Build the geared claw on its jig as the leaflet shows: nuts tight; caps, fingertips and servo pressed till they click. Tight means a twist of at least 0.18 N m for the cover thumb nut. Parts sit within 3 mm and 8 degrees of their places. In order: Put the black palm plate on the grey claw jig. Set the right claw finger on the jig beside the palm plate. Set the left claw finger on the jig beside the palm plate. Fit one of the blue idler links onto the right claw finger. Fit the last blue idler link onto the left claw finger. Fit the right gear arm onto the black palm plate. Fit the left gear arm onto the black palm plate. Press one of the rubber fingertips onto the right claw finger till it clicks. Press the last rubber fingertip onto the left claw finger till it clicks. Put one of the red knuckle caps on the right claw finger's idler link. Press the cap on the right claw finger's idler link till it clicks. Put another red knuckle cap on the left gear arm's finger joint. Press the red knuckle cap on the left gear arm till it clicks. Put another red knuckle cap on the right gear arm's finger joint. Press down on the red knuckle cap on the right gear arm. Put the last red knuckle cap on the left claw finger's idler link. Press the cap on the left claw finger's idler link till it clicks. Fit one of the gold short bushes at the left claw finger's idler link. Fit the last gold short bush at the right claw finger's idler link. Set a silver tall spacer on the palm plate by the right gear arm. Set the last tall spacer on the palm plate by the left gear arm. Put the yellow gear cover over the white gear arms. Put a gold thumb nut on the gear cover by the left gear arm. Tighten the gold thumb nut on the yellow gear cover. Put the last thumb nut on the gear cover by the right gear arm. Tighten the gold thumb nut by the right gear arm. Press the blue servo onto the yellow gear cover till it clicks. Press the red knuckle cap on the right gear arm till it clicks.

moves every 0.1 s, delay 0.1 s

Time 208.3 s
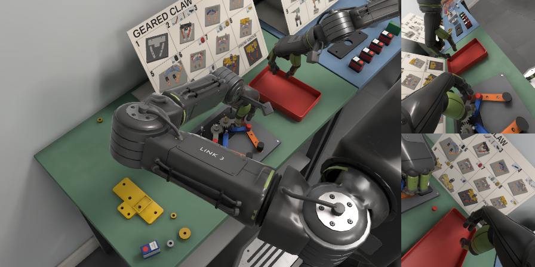C555 R553710447500600500413500549022t515528624i523566626m506565625r490540566l479539560e645641452 L525714408493599492443489419021t515471625i524435625m507435626r490460566l479461560e471633337

R466503473501497500500 L471481492501489499500m499500500
R462506470501496500500e452510510 L458487487501483499500m500504498e486490468
R462510470500496500500e451511507 L453494486501480499500m500505497e486493467
R470513476500497500500e461513502 L452498487501480499500e490498467
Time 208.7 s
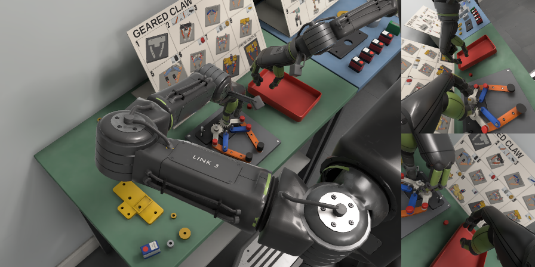C555 R540713438500600500411500545022t515528624i523566626m506565625r490540566l479539560e631644455 L513707405495600492456491411022t515471625i524435625m506432627r490460566l479461560e467629328

R482517485500498500500e475514499 L452500487501480500500e491500468
R492515492e487511498 L452499486501480500500e494501468
Re496505499 L453499487501480500500e495501471
L452499487501480501500e496502473
